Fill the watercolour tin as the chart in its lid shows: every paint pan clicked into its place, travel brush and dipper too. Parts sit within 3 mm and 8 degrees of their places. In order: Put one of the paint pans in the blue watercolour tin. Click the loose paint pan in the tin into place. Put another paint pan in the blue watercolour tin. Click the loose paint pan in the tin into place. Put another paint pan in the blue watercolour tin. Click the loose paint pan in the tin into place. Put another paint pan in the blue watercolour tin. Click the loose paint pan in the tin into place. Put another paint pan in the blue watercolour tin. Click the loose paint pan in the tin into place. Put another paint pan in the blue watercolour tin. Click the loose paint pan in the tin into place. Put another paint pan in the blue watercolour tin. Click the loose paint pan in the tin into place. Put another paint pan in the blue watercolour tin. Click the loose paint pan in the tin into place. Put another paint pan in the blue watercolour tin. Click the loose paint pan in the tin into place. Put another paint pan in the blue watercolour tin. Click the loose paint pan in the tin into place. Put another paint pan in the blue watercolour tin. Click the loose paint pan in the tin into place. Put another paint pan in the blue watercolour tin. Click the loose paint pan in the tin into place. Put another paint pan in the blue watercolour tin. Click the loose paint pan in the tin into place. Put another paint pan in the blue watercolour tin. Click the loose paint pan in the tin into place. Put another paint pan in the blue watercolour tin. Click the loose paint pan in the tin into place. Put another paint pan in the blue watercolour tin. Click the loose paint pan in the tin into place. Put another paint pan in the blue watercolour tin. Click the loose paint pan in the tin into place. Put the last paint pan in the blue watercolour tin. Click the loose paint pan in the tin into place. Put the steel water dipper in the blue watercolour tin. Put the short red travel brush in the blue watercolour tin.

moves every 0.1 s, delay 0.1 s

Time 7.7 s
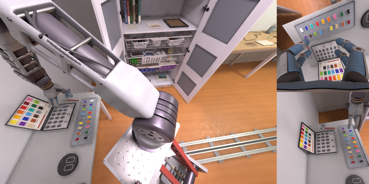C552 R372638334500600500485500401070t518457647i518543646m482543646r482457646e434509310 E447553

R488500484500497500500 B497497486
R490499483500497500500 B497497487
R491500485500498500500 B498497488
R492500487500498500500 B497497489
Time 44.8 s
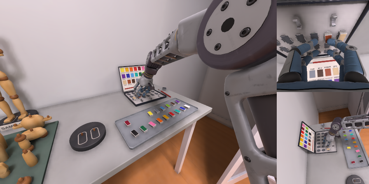C523 R503563399471590533414490450023t518480647i518518642m482520647r482480647e540489288 E518524

Ri500503506
R501518500i500504507
Ri500506507
Ri500507508
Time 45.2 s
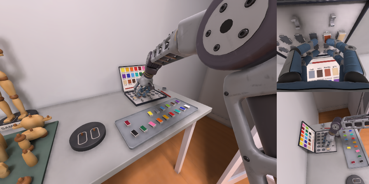C523 R503563399471590532414490451020t518480647i518516643m482520647r482480647e540489288 E518524

R501518500i500509508
R500509500i500511508
R501497500i500513508
R505487498i500514507
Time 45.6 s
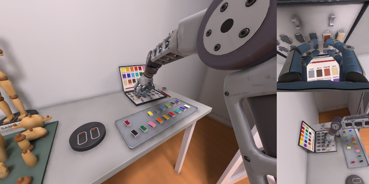C523 R503562398472591531414490450021t518480647i518516647m482520647r482480647e540489288 E518524

R512480494i500514504
R527482485i500500498
R540492478501499499500i500494496
R549500474501499498500i500493496
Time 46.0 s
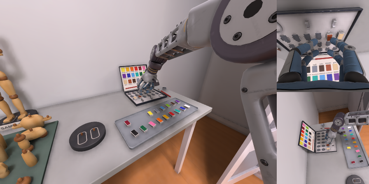C523 R513556393472590533414492450029t518480647i518525649m482520647r482480647e544484280 E518524

R551503473501499497500
R551502472501499497500
R550502472501499497500
R546502474501499497500
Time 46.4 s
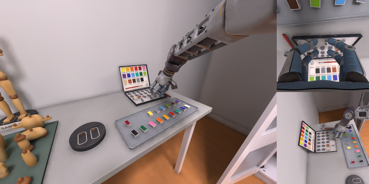C523 R536557381475591534415496448026t518479647i518521647m482520647r482480647e551479269 E518524

R542503477
R533502482501500498500
R524501487501499497500
R513501493
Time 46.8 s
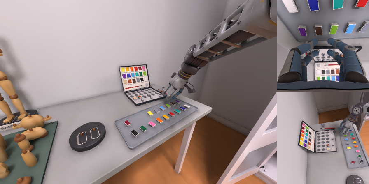C523 R548558375477591536415499447026t518479647i518521647m482520647r482480647e554476262 E518524

R506501498500500499500
hold
R499500500
hold
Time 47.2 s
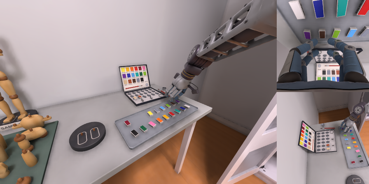C523 R549558374478591536415500448026t518479647i518521647m482520647r482480647e555476261 E518524

hold
R500508501
R501516502
R501519502
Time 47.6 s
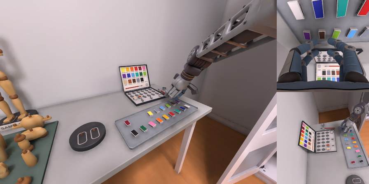C523 R549561375478591536415500447026t518479647i518521647m482520647r482480647e555476262 E518524

R500515501t500502500i500497500m500498500r500502500
R500511500t500505500i500494500m500495500r500505500
R500508500t500505500
Rt500510496i500485494m500485494r500515494
